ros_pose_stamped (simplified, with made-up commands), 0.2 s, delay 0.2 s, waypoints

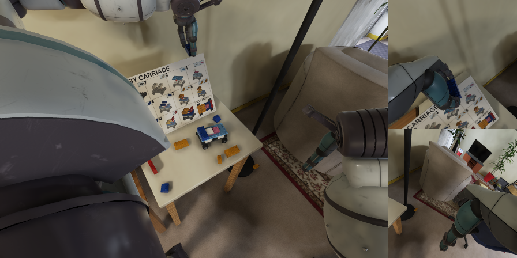R 597 74 999, 0 0 -100, 100 0 0, 119, tips 21 -14 152, 30 130 154, 6 130 155. L 498 671 1082, 13 -3 -99, -23 -97 0, 58, tips 22 -19 153, 30 -97 154, 5 -98 154. Base. Head 58 53. Camera 143 63 1457, 31 51 -80, 85 -52 0
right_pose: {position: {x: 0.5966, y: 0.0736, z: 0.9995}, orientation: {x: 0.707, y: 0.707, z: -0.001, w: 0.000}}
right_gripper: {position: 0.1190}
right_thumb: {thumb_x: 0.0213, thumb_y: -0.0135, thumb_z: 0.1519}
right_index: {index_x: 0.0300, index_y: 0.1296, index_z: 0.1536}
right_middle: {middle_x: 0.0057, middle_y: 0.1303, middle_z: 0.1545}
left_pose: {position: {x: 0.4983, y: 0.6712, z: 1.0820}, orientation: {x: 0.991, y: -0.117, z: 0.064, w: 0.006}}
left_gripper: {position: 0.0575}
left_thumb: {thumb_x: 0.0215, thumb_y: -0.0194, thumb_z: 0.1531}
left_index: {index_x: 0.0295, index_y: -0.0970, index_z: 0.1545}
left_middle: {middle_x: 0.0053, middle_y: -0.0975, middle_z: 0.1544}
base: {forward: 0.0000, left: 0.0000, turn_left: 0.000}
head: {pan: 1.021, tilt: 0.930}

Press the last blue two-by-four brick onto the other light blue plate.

right_pose: {position: {x: 0.5965, y: 0.0734, z: 0.9995}, orientation: {x: 0.707, y: 0.707, z: 0.000, w: 0.000}}
right_index: {index_x: 0.0300, index_y: 0.1295, index_z: 0.1536}
right_middle: {middle_x: 0.0057, middle_y: 0.1302, middle_z: 0.1545}
left_pose: {position: {x: 0.5185, y: 0.5760, z: 1.0619}, orientation: {x: 0.992, y: -0.110, z: 0.064, w: 0.007}}
left_gripper: {position: 0.0440}
left_thumb: {thumb_x: 0.0237, thumb_y: -0.0481, thumb_z: 0.1480}
left_index: {index_x: 0.0299, index_y: -0.0776, index_z: 0.1514}
left_middle: {middle_x: 0.0056, middle_y: -0.0873, middle_z: 0.1523}
base: {forward: -0.0003, left: 0.0004, turn_left: -0.001}
head: {pan: 1.017, tilt: 0.932}
